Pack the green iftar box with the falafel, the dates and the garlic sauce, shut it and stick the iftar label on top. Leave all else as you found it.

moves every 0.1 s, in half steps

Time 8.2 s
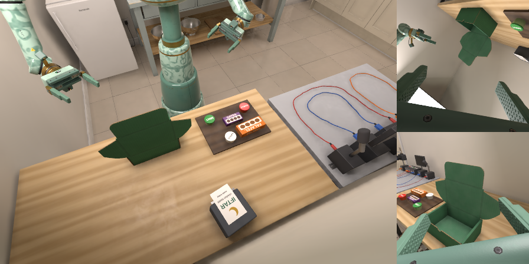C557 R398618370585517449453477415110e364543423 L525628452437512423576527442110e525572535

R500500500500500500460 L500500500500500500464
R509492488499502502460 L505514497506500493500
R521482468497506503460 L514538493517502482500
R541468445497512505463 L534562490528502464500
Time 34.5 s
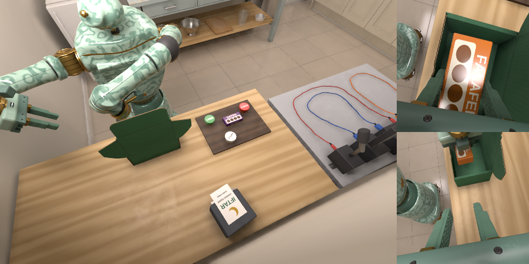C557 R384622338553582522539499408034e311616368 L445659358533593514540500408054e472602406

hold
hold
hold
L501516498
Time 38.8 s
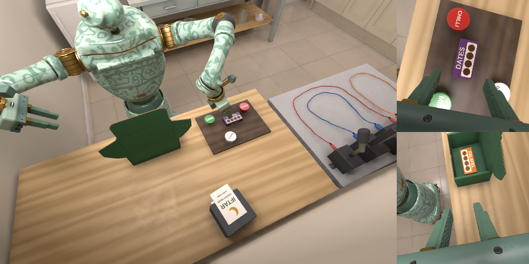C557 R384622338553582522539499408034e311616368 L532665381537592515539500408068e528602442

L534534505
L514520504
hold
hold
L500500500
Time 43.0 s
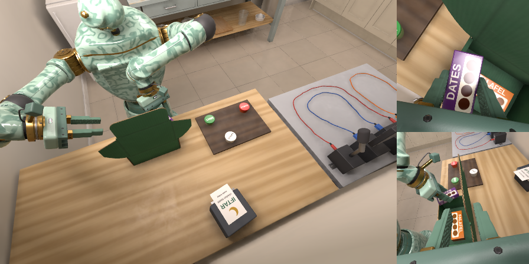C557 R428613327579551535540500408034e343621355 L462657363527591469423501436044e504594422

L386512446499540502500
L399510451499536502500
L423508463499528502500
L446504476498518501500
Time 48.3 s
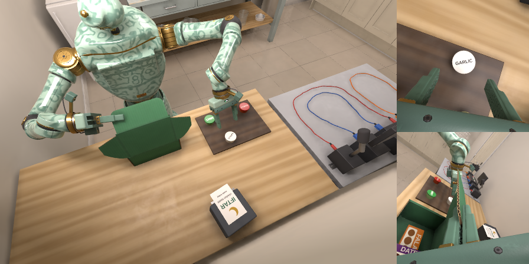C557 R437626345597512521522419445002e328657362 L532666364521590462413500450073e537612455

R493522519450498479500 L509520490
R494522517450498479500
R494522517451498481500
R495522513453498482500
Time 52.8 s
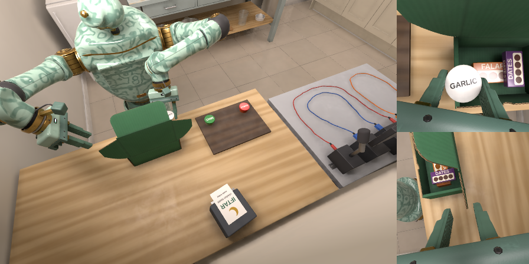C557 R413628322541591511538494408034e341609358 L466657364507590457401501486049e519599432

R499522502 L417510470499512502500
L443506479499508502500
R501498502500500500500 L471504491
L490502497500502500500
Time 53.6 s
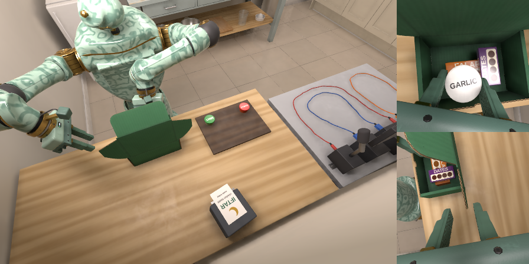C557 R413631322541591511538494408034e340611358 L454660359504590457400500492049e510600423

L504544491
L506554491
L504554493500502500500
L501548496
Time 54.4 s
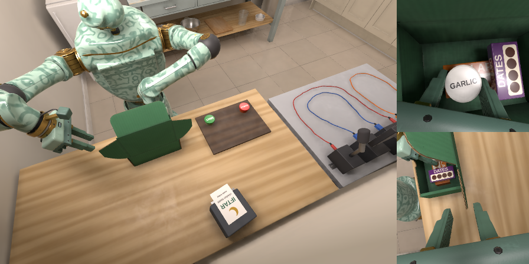C557 R414631322541591511538494408034e340611358 L455678357503590456400500492049e511610419

hold
L500502500
hold
hold
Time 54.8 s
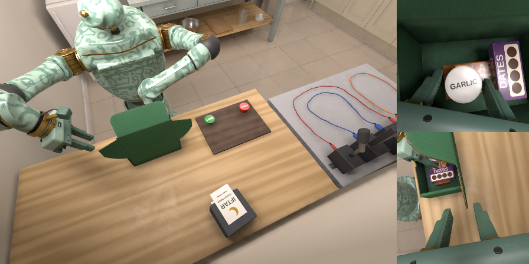C557 R414631322541591511538495408034e340611358 L455678357503590456400500492063e511610419

L499498502
hold
L499494502
L499482504
L498462508
L496436514
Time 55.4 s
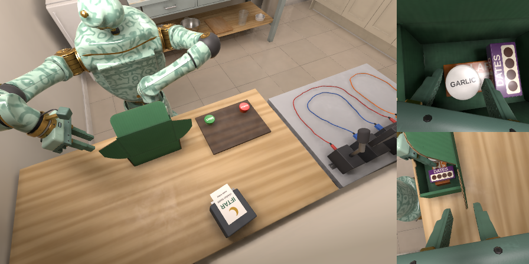C557 R414631322541591511538495408034e340611358 L455675358503590456400500492063e512608420

L498418516499496502472
L509412521504484507500
L523414523509472515500
L535430524511462520500
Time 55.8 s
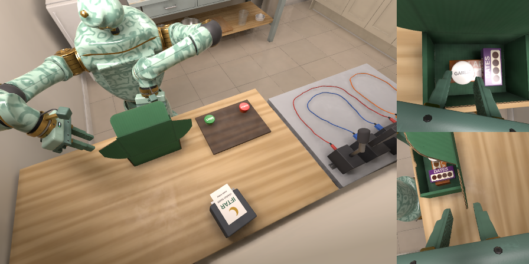C557 R413631322541591511538495408034e340611358 L457657361503591459402495482035e513599426

L542448523515458522500
L544458520515456522500
L544460520515454522500
L544462520513454522500
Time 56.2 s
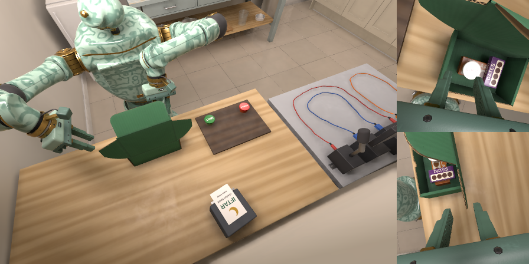C557 R414631322541591511538495408034e340611358 L466647366499595469415483450035e518597433

L543462519512456524500
L543462519514456524500
L543462519515456522500
L543462517513456522500
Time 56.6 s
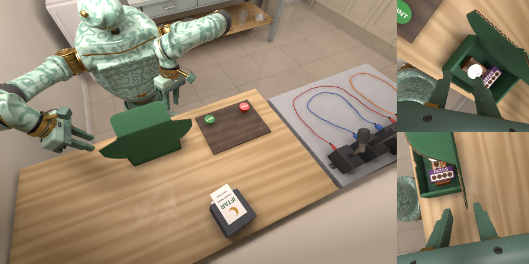C557 R414631322541591511538494408034e340611358 L475639370491597478440477423035e523597439

L540464514513456522500
L540470506515454522500
L538474497515454522500
L534480488515456522500
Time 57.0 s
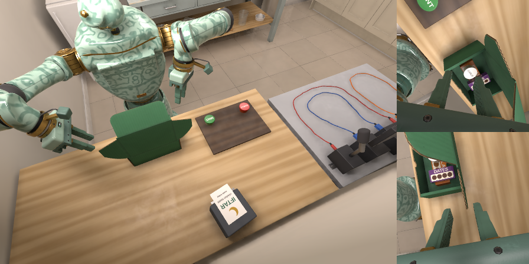C557 R414631322541591511538494408034e340611358 L484632371481597483473478406035e526598442

L532484481513456522500
L528490470513456522500
L527496461513456522500
L523502452513456522500
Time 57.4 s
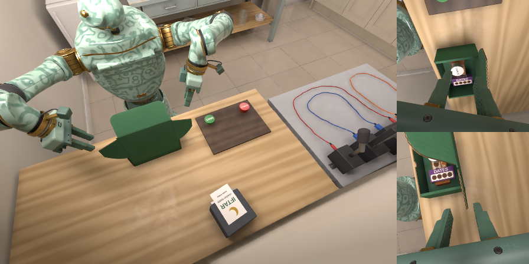C557 R414631322541591511538494408034e340611358 L490630365470594485509487401035e525600439

L522506448513456522500
L518506453510464519500
L513506464507474514500
L505502481502486507500
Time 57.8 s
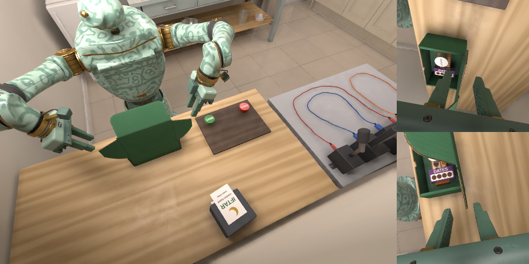C557 R414631322541591511538494408034e340611358 L494631355461591484535499406035e521603432

hold
hold
hold
R506514502500500500490 L492512500497500497489
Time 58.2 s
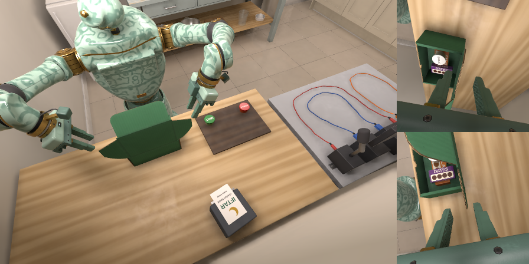C557 R414631322541591511538494408034e340611358 L494631354460590483537499407035e521603432

R514530504 L482526497495500497500
R523546506501502498500 L472544495495500497500
R527556507 L469556492495500497500
R523552508 L473552493
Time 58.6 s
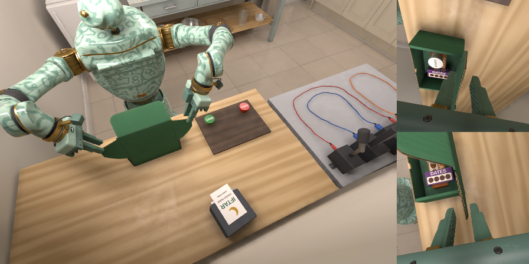C557 R418640323541590511537495407024e341617356 L489640352463591480537495407024e524608432

R517538506498500499476 L481538493498500499476
R509518504 L490520497
R503510503 L494510500
R506510502 L495510497
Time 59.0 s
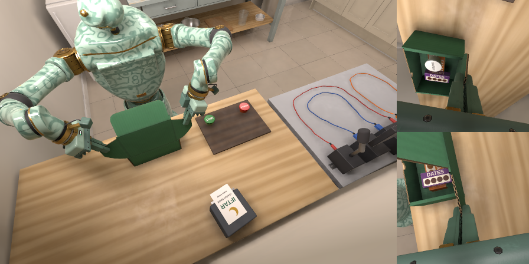C557 R420644324542590510537493407002e340620356 L487644352464591479538493408002e524610432

R506512502502500501500 L495512497
R505512505504510501500 L492512498502490501500
R506512508505522503500 L489512501503478503500
R506512510507530504500 L487510503505468503500
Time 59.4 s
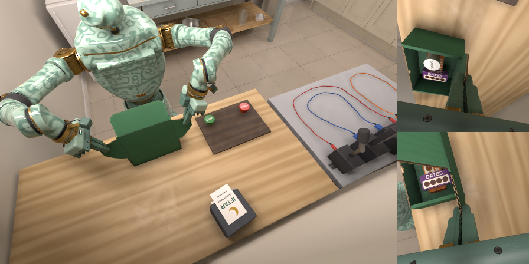C557 R420645324543590508529494404002e339621356 L487644352465591476545494411002e525610433

R507512514507536504500 L486510505508464502500e505494512
R506512516507540506500 L484510506508460502500
R506512518507542506500 L482510508508458500500
R508512518507544506500 L480510507508456500500
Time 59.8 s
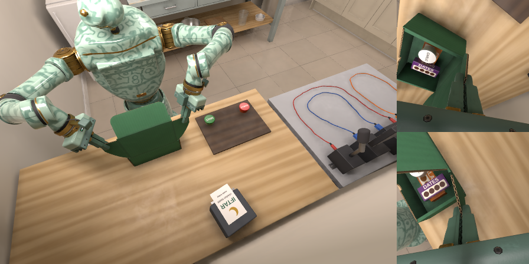C557 R420645327542591498500498400002e336622357 L485645354471591470570498428002e527609436

R509512521507546506500 L480510507507454498500
R509512521504546507500 L477510509507454498500
R509512521504546507500 L477510509507456498500
R510512519506544508500 L476510506509456498500
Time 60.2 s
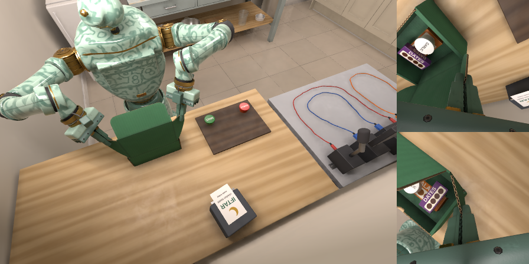C557 R420644331537592485465499406002e335621357 L482645356484592464590499457002e527606437

R511512520506544508500 L476510504511456499500
R512512518508544508500 L476510504511456499500
R512512518508546508500 L476510504511458499500
R514512518508546508500 L477510502510458501500
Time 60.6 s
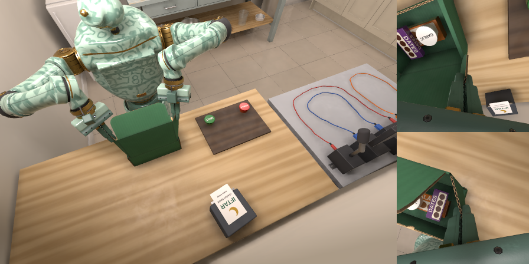C557 R423645334528593477435500424002e340618356 L478645357497593464600499490002e523602434

R514512516509546506500 L475510502510456501500
R515512514509544504500 L475512500510456503500
R515514514507544504500 L475512500510456503500
R514516516504544501500 L475516502506458502500
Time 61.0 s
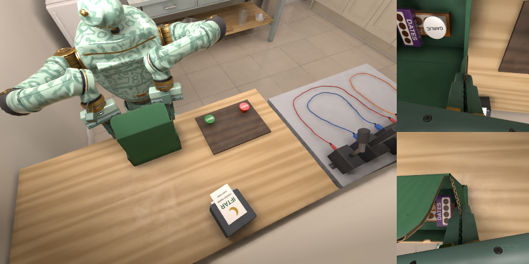C557 R426645337517594471414500450002e347615356 L474645358509594467597500525002e516599429

R510520519499538498500 L475520508496464499500
R500530525484522492500 L477528517481480495500
R491538529469508486500 L480536528470494488500
R487542528463500484500 L484542531464502487500e515504514
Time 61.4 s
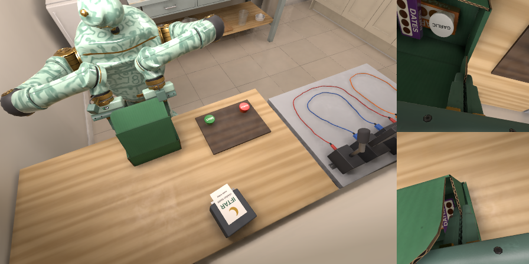C557 R426648343518587454406501467002e347617356 L470648361521587455591500542002e516598429

R487544526464498487500e473506501 L485544527466506487500
R491542520470498488500e480486505 L488540524472506489500
R492536516477498492500e491488504 L489536518480506491500
R496526507488498497500e498494501 L491524510491504496500
